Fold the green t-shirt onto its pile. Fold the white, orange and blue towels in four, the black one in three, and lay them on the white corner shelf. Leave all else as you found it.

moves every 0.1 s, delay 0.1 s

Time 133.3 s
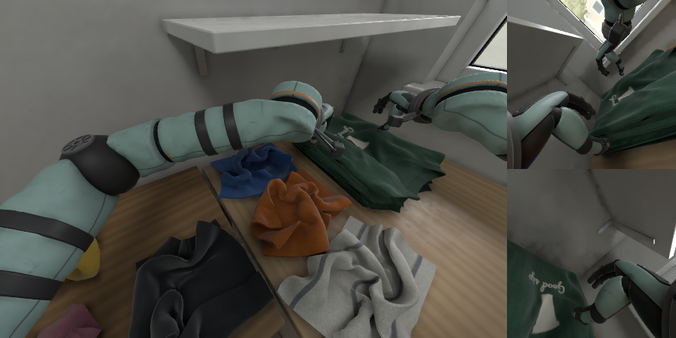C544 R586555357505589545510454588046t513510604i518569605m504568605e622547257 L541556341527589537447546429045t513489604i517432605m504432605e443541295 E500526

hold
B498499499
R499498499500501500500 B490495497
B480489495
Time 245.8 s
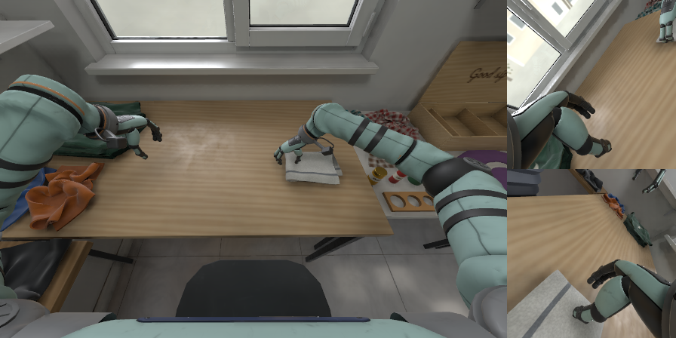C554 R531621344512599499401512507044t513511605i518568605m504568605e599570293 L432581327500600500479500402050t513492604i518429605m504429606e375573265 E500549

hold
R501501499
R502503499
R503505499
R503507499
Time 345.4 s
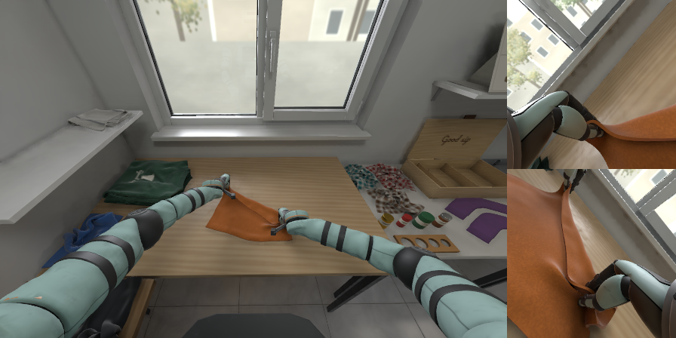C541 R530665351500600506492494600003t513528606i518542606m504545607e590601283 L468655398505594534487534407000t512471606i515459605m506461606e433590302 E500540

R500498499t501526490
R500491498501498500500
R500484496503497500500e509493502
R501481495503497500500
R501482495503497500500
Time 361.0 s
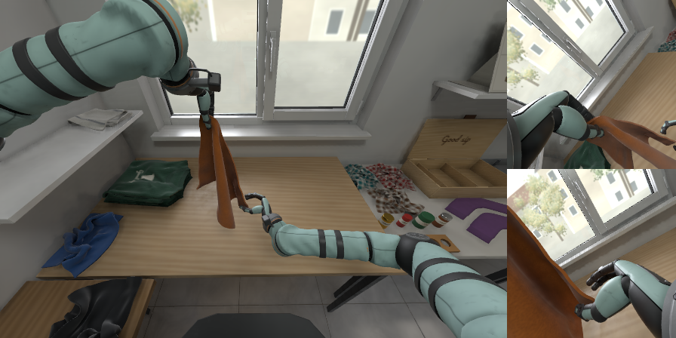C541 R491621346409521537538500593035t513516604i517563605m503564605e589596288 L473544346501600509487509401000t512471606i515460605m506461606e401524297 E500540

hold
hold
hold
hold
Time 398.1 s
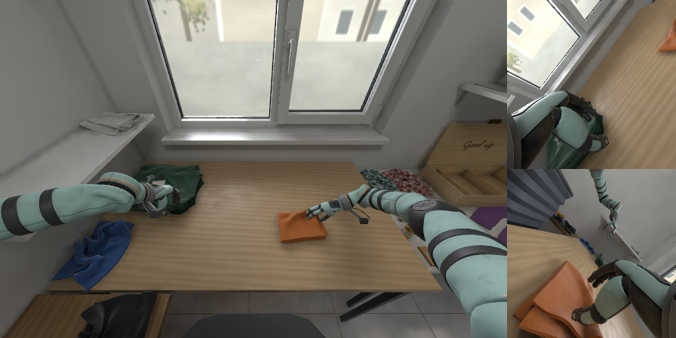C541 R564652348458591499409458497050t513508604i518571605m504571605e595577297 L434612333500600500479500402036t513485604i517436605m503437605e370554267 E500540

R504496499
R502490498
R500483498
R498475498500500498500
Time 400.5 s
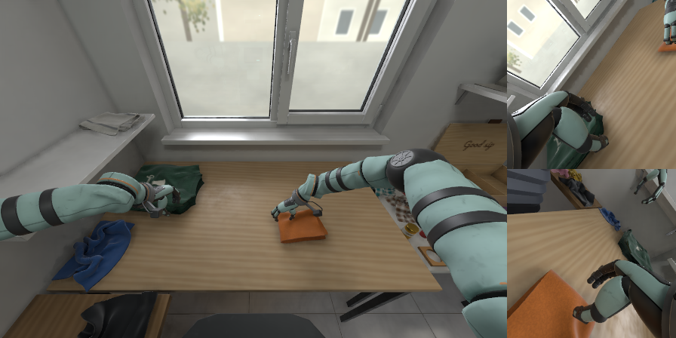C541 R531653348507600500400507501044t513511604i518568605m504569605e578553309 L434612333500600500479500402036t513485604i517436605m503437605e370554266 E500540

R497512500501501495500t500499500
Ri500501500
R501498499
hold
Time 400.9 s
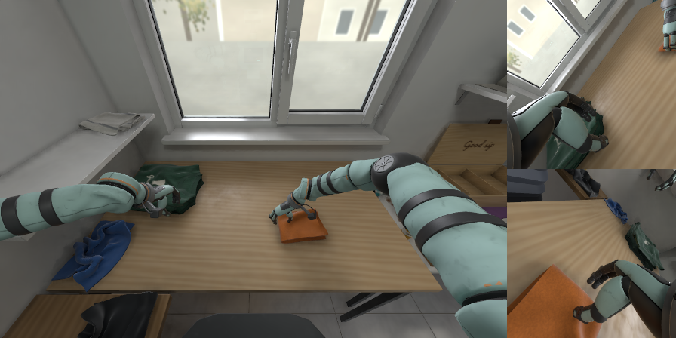C541 R530658349513599500401513502043t513511604i518567605m504568605e572556310 L434612333500600500479500402036t513485604i517436605m503437605e370554266 E500540

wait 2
R501499499
hold
R502499499
hold
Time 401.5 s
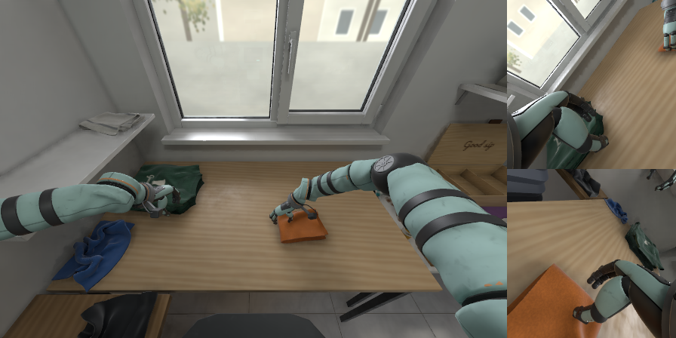C541 R530658349513599500401513502044t513511604i518567605m504568605e572556310 L434612333500600500479500402036t513485604i517436605m503437605e370554266 E500540

hold
hold
R500501499
R500503499
R501505499
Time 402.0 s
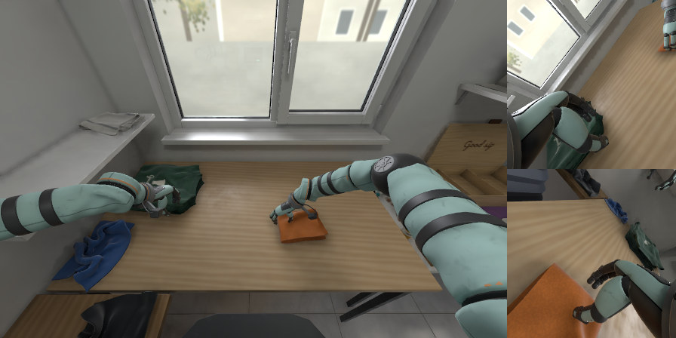C541 R530659349513599500401512502044t513511604i518567605m504568605e572557310 L434612333500600500479500402036t513485604i517436605m503437605e370554266 E500540

R501508499
R501509499
R500508499
R500506498
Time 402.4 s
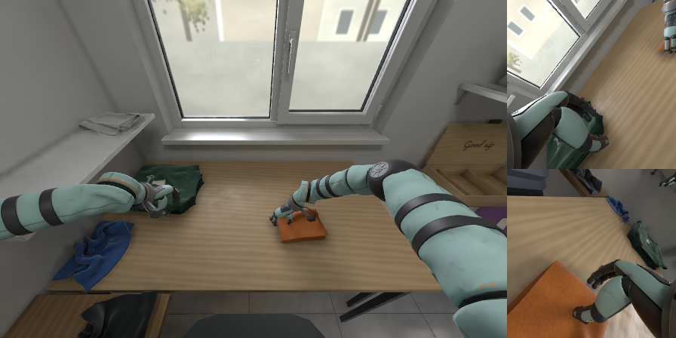C541 R530663349513599500401513502044t513511604i518567605m504568605e572561310 L434612333500600500479500402036t513485604i517436605m503437605e370554266 E500540

R501504498
hold
R501500499
hold
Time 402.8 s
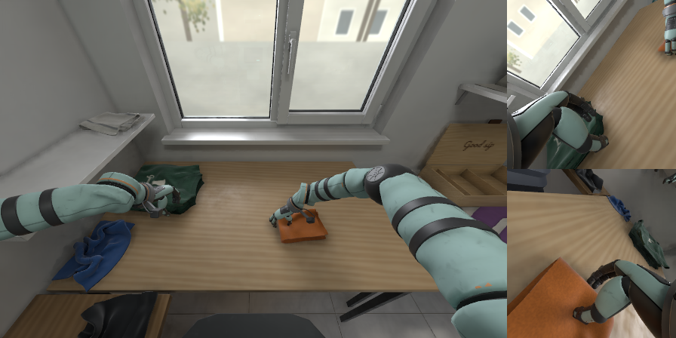C541 R530665349513599500401513502044t512511604i518567605m504568605e571563310 L434612333500600500479500402036t513485604i517436605m503437605e370554267 E500540

hold
R502500499t501505500i500495500m500495500
R503500499
R503500499t500505500i500495500m500495500
R503500499t500505500i500495500m500495500
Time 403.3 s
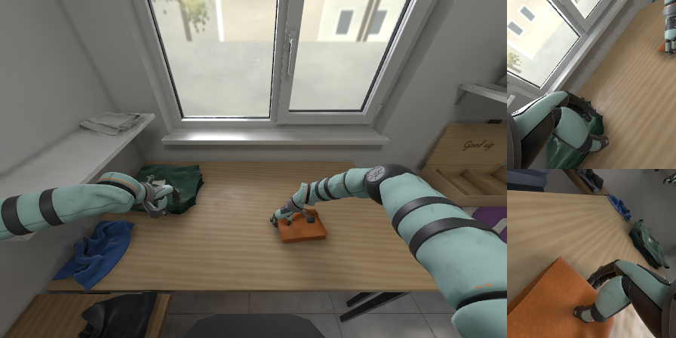C541 R531665349513599500401513502038t513513604i518563605m504564605e571563310 L434612333500600500479500402036t513485604i517436605m503437605e370554267 E500540

R503500499i500495500m500495500
R503500499t500504500i500495500m500495500
R503500499t500504500i500495500m500495500
R503500499t500505500i500495500m500495500
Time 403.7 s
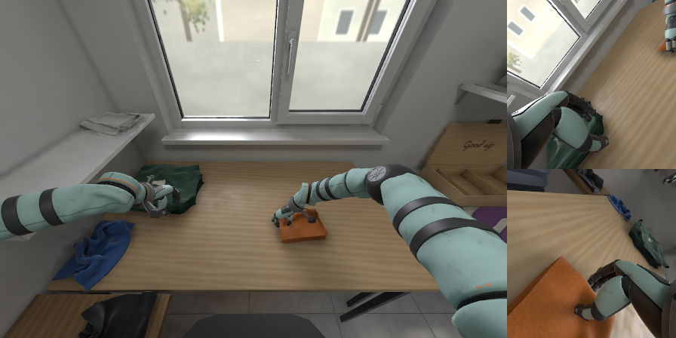C541 R532665349513599501401513502030t513516604i518558605m504558606e572563310 L434612333500600500479500402036t513485604i517436605m503437605e370554267 E500540

R503500498t500505500i500495500m500494500
R504500498t500505500i500494500m500494500
Rt500506500i500494500m499494500
R503501499t500506500i500494500m499493499
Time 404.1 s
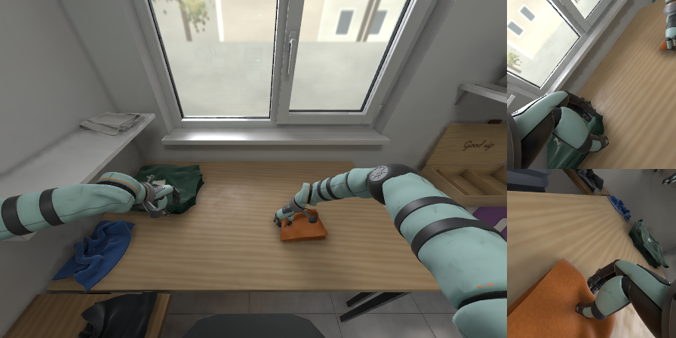C541 R533664349513599501401513502021t512519605i518553606m504553606e572562310 L434612333500600500479500402036t513485604i517436605m503437605e370554267 E500540

R504501499t501507500i500493500m500493499
R504501499t501503499i500492499m500493499
R504501499i500491499m500493499
R504501499t500505499m500498499
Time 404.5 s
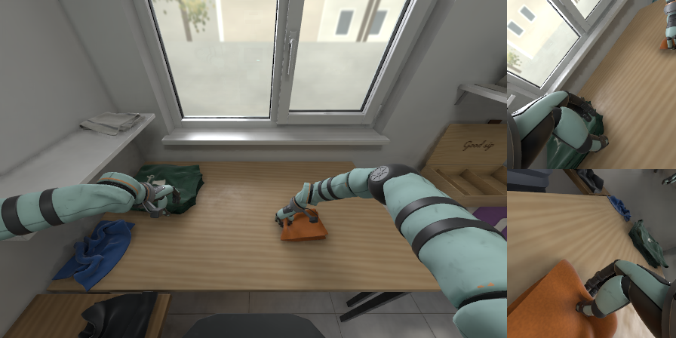C541 R533664349513599501401513502016t513519605i518548606m503548606e573562310 L434612334500600500479500402036t513485604i517436605m503437605e370554267 E500540

Rt500511498i499494497m500497498
Rt501517496i498491496m501496497
Rt501521495i498489495m501494497
hold
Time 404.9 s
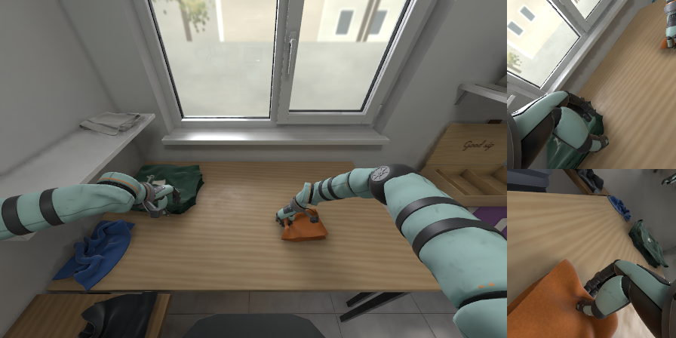C541 R534664349513599501401513502011t513521604i517544605m503546605e573562310 L434612333500600500479500402036t513485604i517436605m503437605e370554267 E500540

hold
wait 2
R502495498500500501500m500494498
R502487498500500502500
R501479498499500503500i500489496
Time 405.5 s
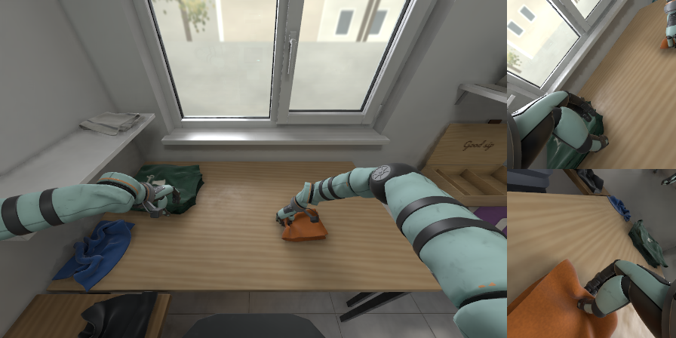C541 R534663349512599501401512502008t513524604i517544605m504546605e574561310 L434612333500600500479500402036t513485604i517436605m503437605e370554267 E500540

R501472498499500503500t501517495m500494497
R501466498500500503500
R501462499500500503500i499489496
R501460499500500503500
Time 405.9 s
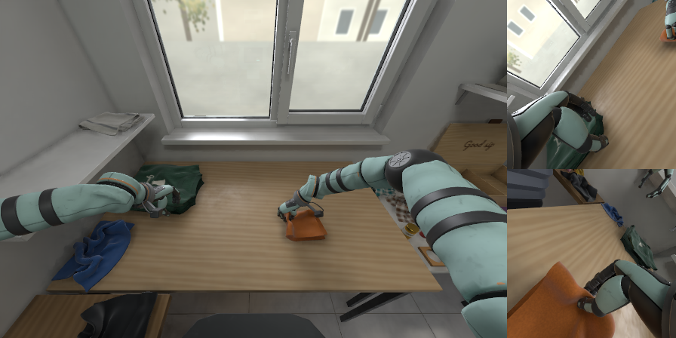C541 R534652348508600501400508502007t513524605i518543606m504545605e578552309 L434612333500600500479500402036t513485604i517436605m503437605e370554266 E500540

R502460498500501503500
R503460498499502503500t501518494i499489495m500493497
R504461498499502502500
R505461498500502502500i500489495
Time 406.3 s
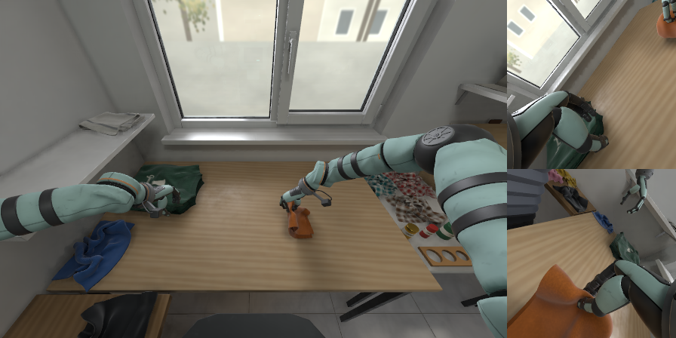C541 R534635348504600501400504504007t513524605i517542605m503544605e583538307 L434612333500600500479500402036t513485604i517436605m503437605e370554266 E500540

R506462497500503502500
R507466496500506503500
R507473496500508504500
R505485497
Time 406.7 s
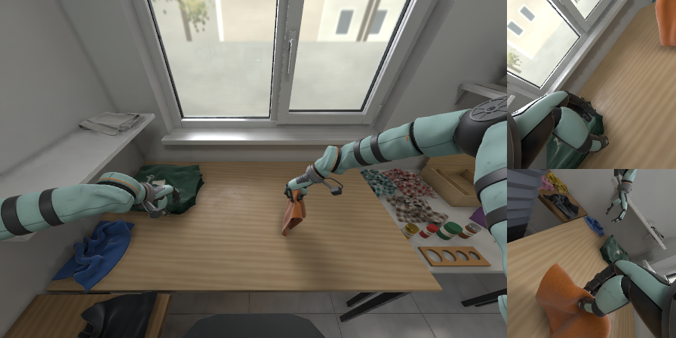C541 R536619347501600501400501510006t513524605i518543605m503544605e589526302 L434612333500600500479500402036t513485604i517436605m503437605e370554266 E500540

R503495498500501501500
hold
hold
hold
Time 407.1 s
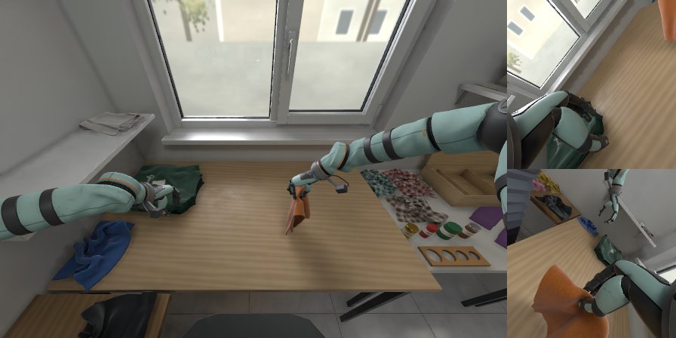C541 R537615347498600501401498514006t512524605i518543605m503544605e591524300 L434612333500600500479500402036t513485604i517436605m503437605e370554267 E500540

hold
hold
hold
hold
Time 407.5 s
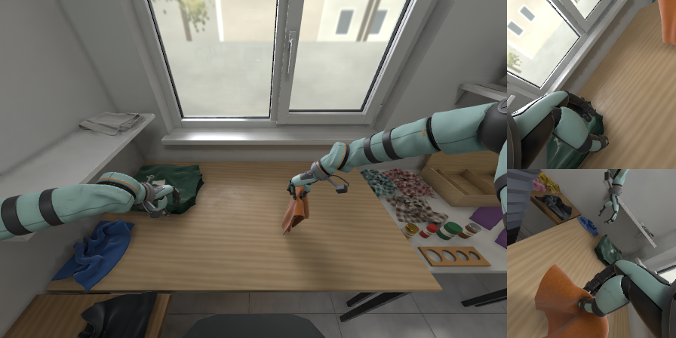C541 R537615347498600501401498514006t512524605i518543605m503544605e591524300 L434612333500600500479500402036t513485604i517436605m503437605e370554266 E500540

hold
hold
hold
hold
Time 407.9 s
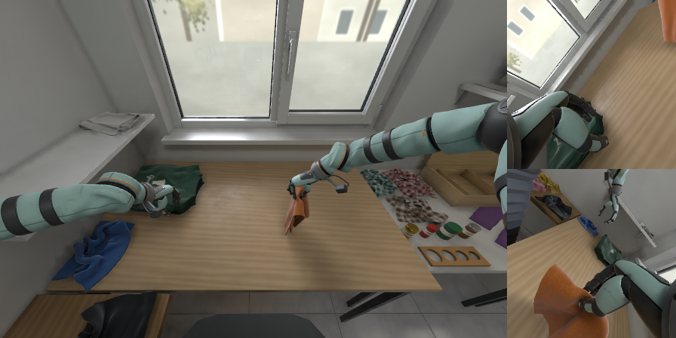C541 R537615347498600501401498514006t512524605i518543605m503544605e591524300 L434612333500600500479500402036t513485604i517436605m503437605e370554266 E500540

hold
hold
hold
hold
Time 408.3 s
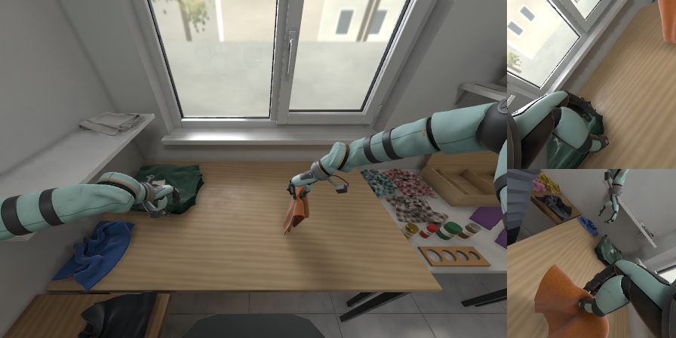C541 R537615347498600501401498514006t512524605i518543605m503544605e591524300 L434612333500600500479500402036t513485604i517436605m503437605e370554266 E500540

hold
hold
hold
hold
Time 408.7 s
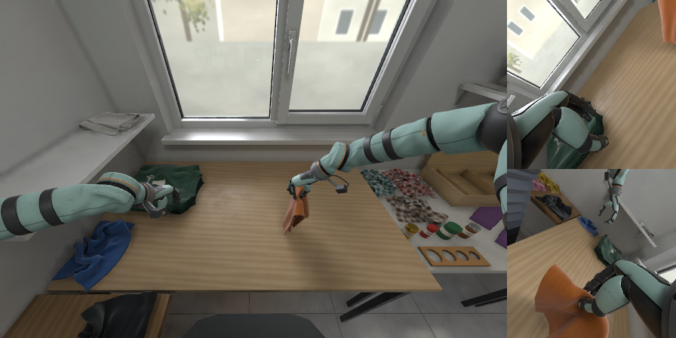C541 R537615347498600501401498514006t512524605i518543605m503544605e591524300 L434612333500600500479500402036t513485604i517436605m503437605e370554266 E500540

hold
hold
hold
hold
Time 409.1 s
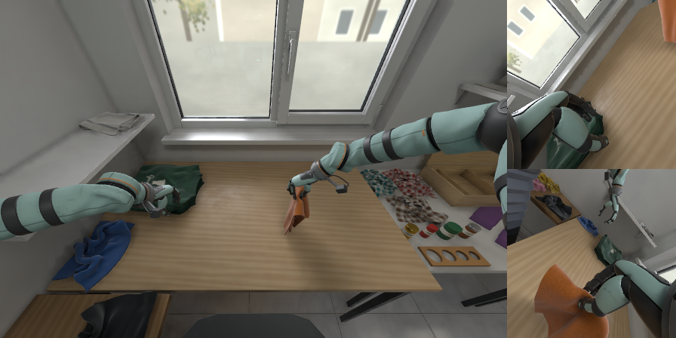C541 R537615347498600501401498514006t512524605i518543605m503544605e591524300 L434612333500600500479500402036t513485604i517436605m503437605e370554266 E500540

hold
hold
hold
R503495497501507502500 L501499498
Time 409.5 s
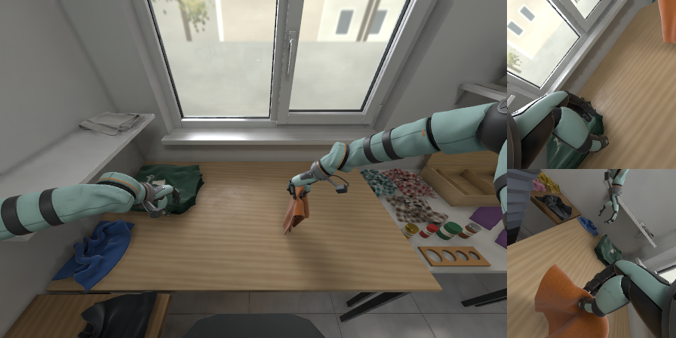C541 R537615347498600501401498514006t512524605i518543605m503544605e591524300 L434612333500600500479500402036t513485604i517436605m503437605e370554266 E500540

R506491496502514503500 L501500497
R508491495503515504500 L503500495
R509492494503515505500 L504501493
R509493494503516504500 L505502492
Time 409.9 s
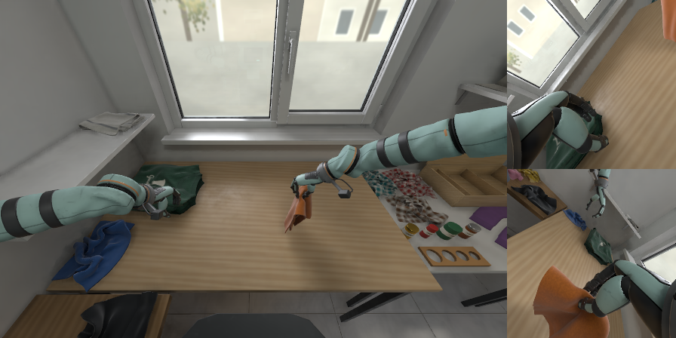C541 R540613346494600505406493533006t511524605i518542605m503544605e596522296 L434612332500600500479500402036t513485604i517436605m503437605e370554266 E500540

R509494495503516504500m501494497 L505503492
R509495495502515504500t503518495 L504504491
R509495494502515504500 L505505490
R510495494503515505500 L505505490
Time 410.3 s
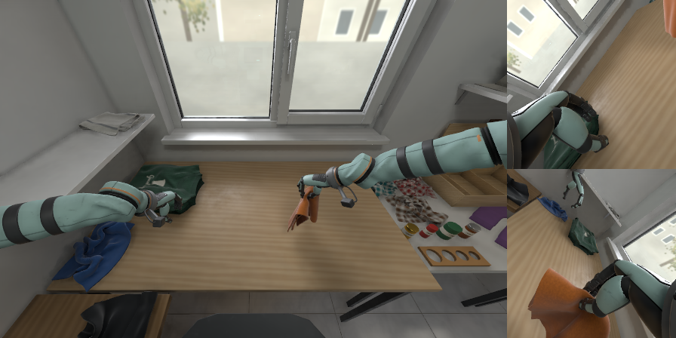C541 R543611344490599511417485554006t510525605i518542605m503545606e604521289 L436615329500600500479500402036t513485604i517436605m503437605e369556266 E500540

R510495494503515505500 L505504490
R511494494503516504500m501493497 L506504490500501500500
R512494494503516504500 L505504491
R512493494503515504500 L504503492
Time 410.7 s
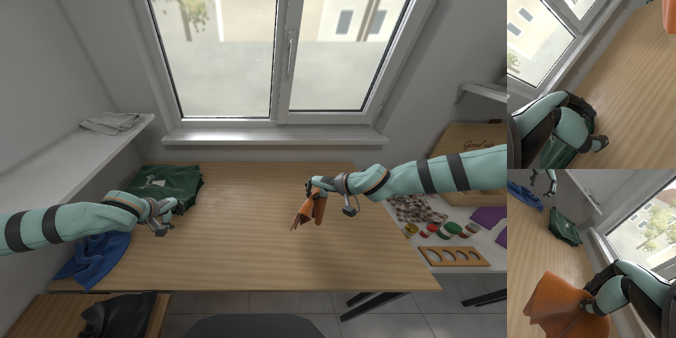C541 R548609342487597518434477572006t509525605i518542605m503545606e612525282 L438617325500600500479500402036t513485604i517436605m503437605e369558266 E500540

R512492494502515504500 L503502493
R512491494501516503500 L502501495
R513490494499516501500 L501500497
R515488495498516500500t506518495 L501500498
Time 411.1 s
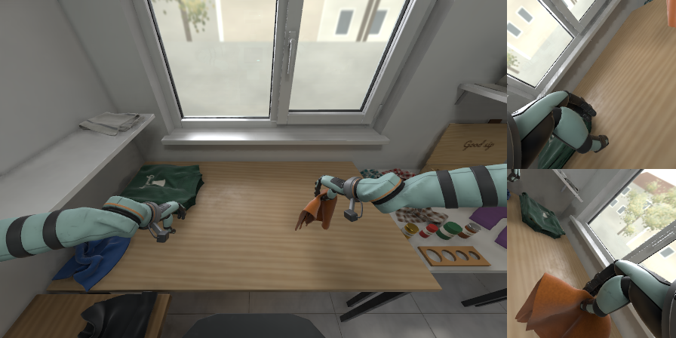C541 R554605340487596524455473585006t508525604i518541605m503545606e618527275 L439618323500600500479500402036t513485604i517436605m503437605e369559266 E500540

R517486495498516499500
R520485495497516499500
R521483495497516499500
R522483494497516499500i499490496e507496483
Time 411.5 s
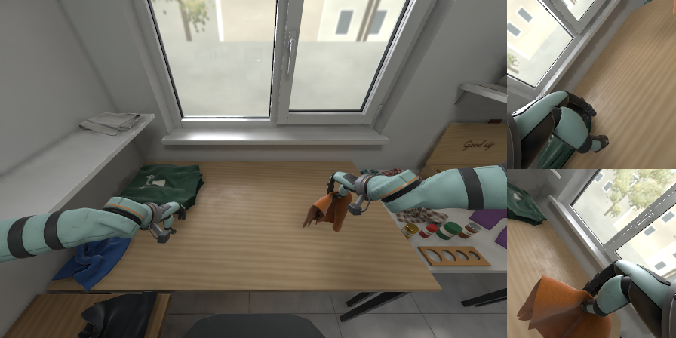C541 R562600338493597522477477595005t507525604i518541605m503545606e620523269 L440619323500600500479500402036t513485604i517436605m503437605e370560266 E500540

R523483494497516499500
R524483493497515499500
R525482493497514499500t507520494i498490495m500491496
R527480492497508499500
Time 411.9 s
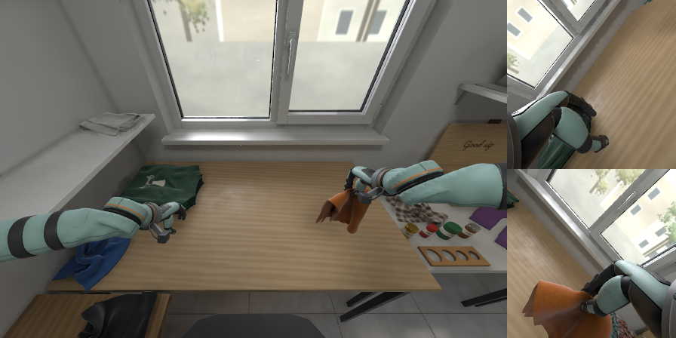C541 R573593336499598519500481598004t506525605i519539605m503545606e623521261 L440619323500600500479500402036t513485604i517436605m503437605e369560266 E500540

R530479490498502499500
R531479488498500500500
R532480487498500500500 L500498498
R532480486498499499500
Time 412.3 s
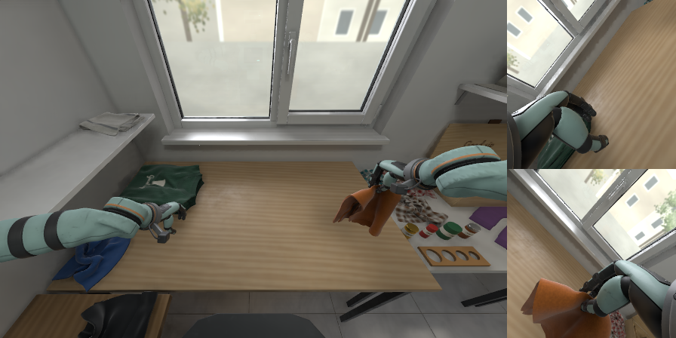C541 R586584331500599515504485599004t506524605i521538604m502544606e628524246 L440619323500600500479500402036t513485604i517436605m503437605e369560266 E500540

R531481486498499499500
R530481486498500500500
R530481485498500500500
R530481485498499499500
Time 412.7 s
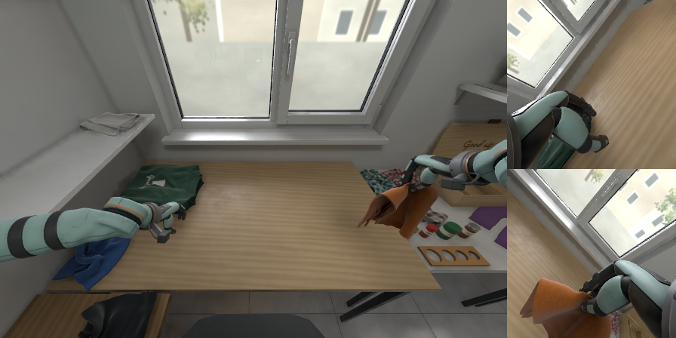C541 R600576325500599512503488599004t506524605i521538604m502544606e630531230 L439619323500600500479500402036t513485604i517436605m503437605e369560266 E500540

R530481484498499499500
R530481483498500500500
R530482484498500500500
R527484485
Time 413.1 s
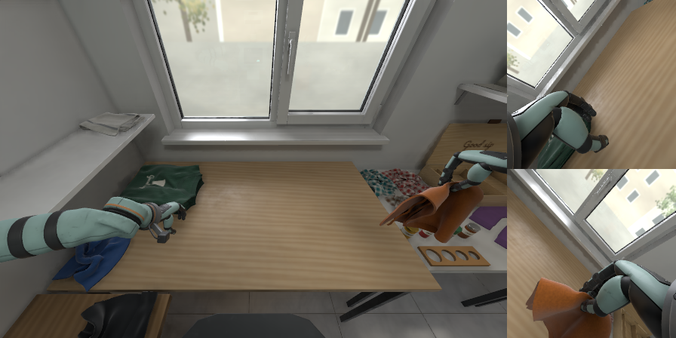C541 R614569318500600510502490600004t506524605i521538604m502544606e629537220 L439619323500600500479500402036t513485604i517436605m503437605e369560266 E500540

R523486487499500499500
R517489490498500499500e499505496
R512491493e500505498
R506494496
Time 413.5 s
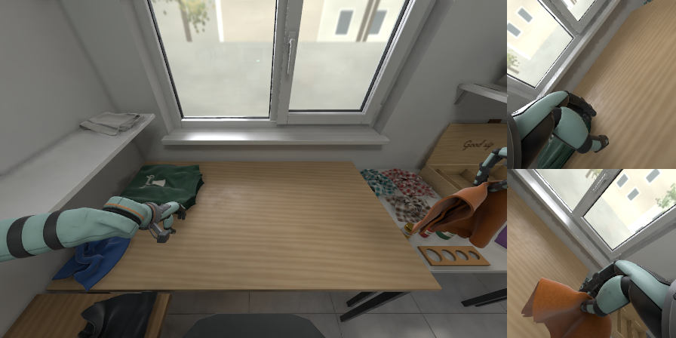C541 R623563313500600508502492600004t506524605i521538604m502543606e629539216 L439618323500600500479500402036t513485604i517436605m503437605e369559266 E500540

R501497498500500500500
hold
hold
hold
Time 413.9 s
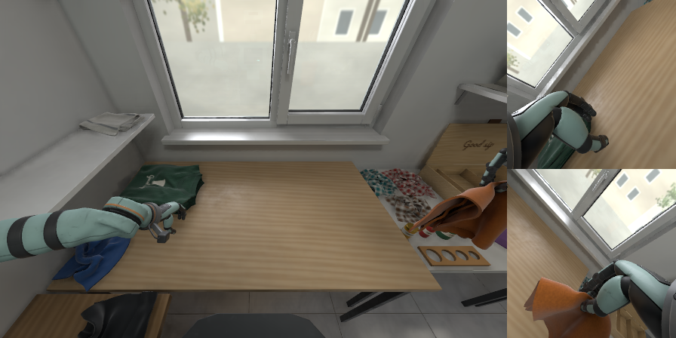C541 R624563312500600507501493600004t506524605i521538604m502543606e628541215 L439619323500600500479500402036t513485604i517436605m503437605e369560266 E500540

hold
R499498500 L498499500
R498498500
L498498499
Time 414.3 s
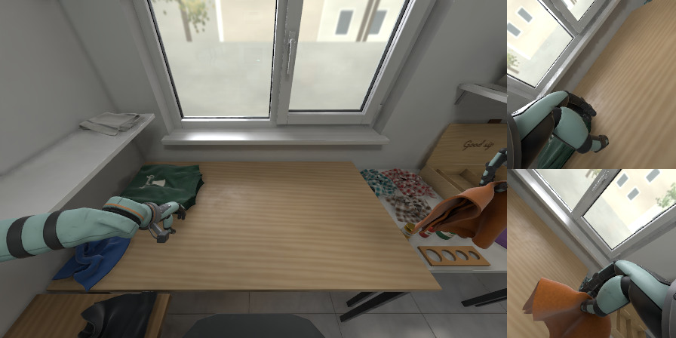C541 R624563312500600507501493600004t506524605i521538604m502543606e629541215 L439619323500600500479500402036t513485604i517436605m503437605e369559266 E500540

hold
hold
hold
hold
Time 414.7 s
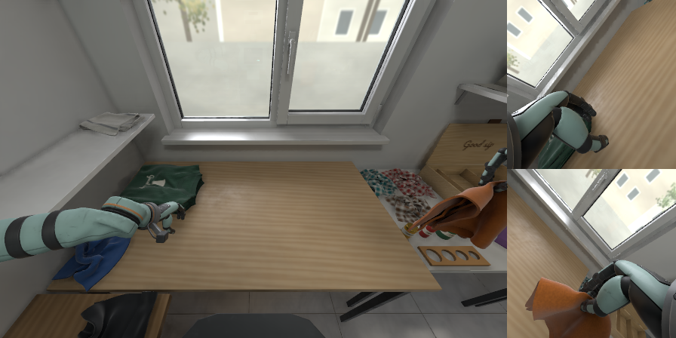C541 R624563312500600507502493600004t506524605i521538604m502543606e629540216 L439618323500600500479500402036t513485604i517436605m503437605e369559266 E500540

B500500504
B500500510
B500500516
B500500522
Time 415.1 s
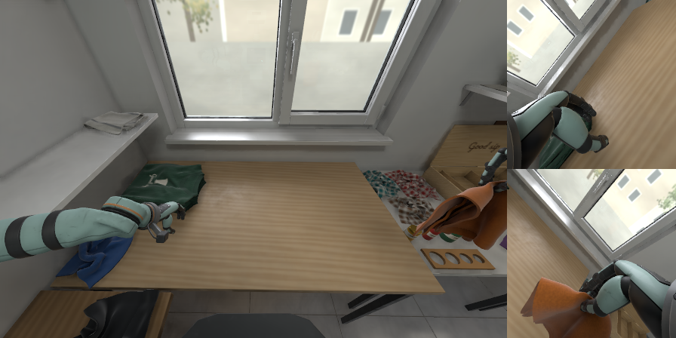C541 R624563312500600507502493600004t507524605i521538604m502543606e628540215 L439618323500600500479500402036t513485604i517436605m503437605e369559266 E500540

B500499529
Rt507521494 B499499535
B499499542
B500499547
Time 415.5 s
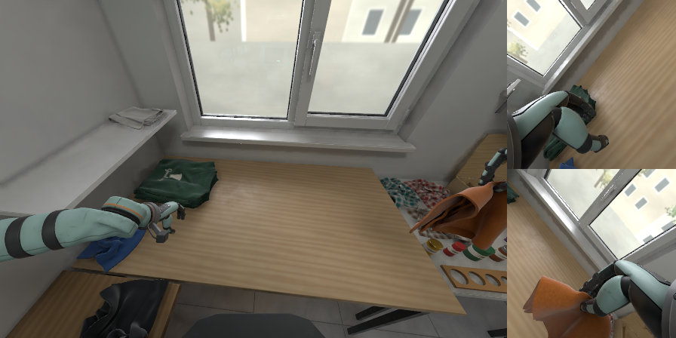C541 R624563312500600507502493600004t507524605i521538604m502543606e628540213 L439618323500600500479500402036t513485604i517436605m503437605e370559268 E500540

B500499552
B499498557
B499498563
B499498567
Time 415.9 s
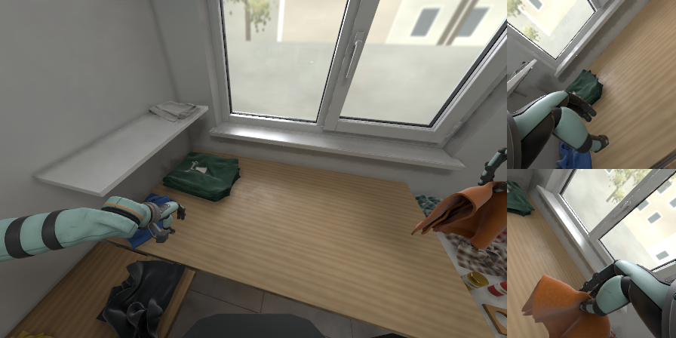C541 R624563312500600507502493600004t508524605i521538604m502543606e628540212 L439619323500600500479500402036t513485604i517436605m503437605e370559269 E500540

B499498570
B499498573
B499498576
B499498579
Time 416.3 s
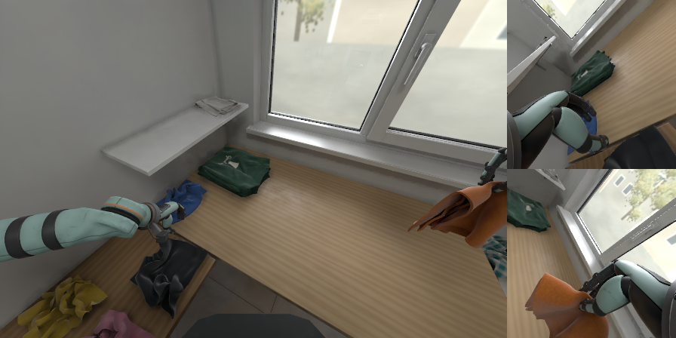C541 R624563312500600507502493600004t509524605i521538604m502543606e628540212 L439618323500600500479500402036t513485604i517436605m503437605e370559270 E500540

B500498580
B500498581
B499498582
B499498582
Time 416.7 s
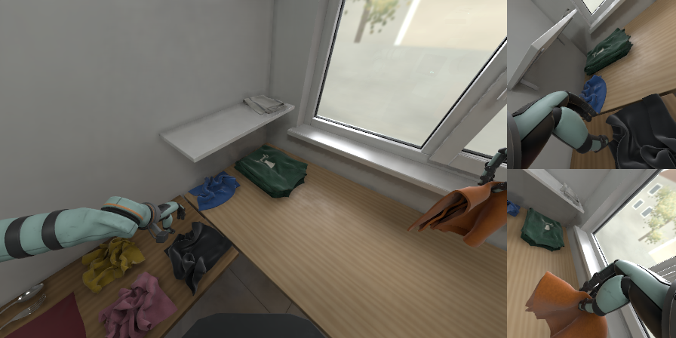C541 R624563312500600507502493600005t510524605i521539604m502543606e628540211 L439618323500600500479500402036t513485604i517436605m503437605e370559270 E500540

B499498582
B499498581
Rt503522493 B499498579
B499498577
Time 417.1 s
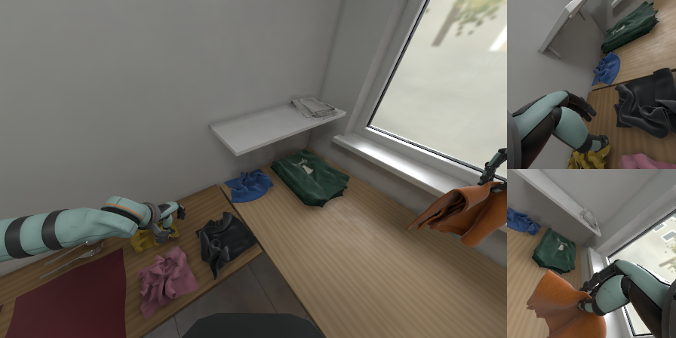C541 R624563312500600507502493600005t511523605i521539604m502543606e628540212 L439618323500600500479500402036t513485604i517436605m503437605e370559270 E500540

B499498574
B499498571
B499498568
B500499564
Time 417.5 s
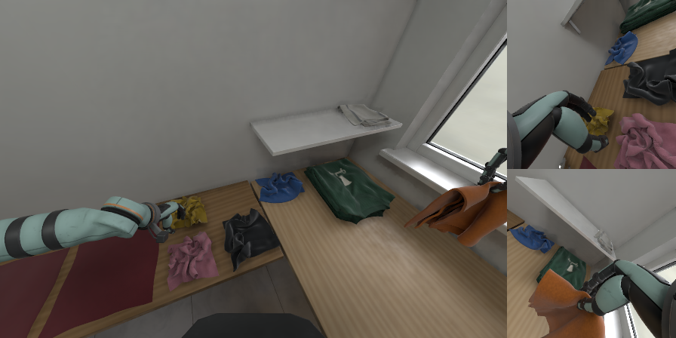C541 R624563312500600507502493600005t512523605i521539604m502543606e628540212 L439618323500600500479500402036t513485604i517436605m503437605e370559269 E500540

Ri495491496 B500499559
Rm502493497 B499499554
B499499549
B500499543
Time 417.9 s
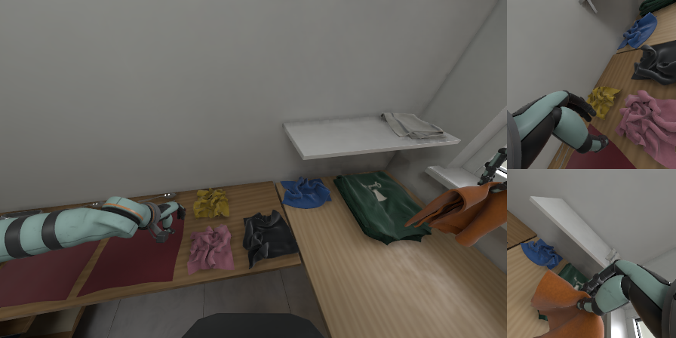C541 R624563312500600507502493600005t513523606i521539604m503542606e628540213 L439619323500600500479500402036t513485604i517436605m503437605e370559268 E500540

B500499537
B499499532
B499499526
B500499519
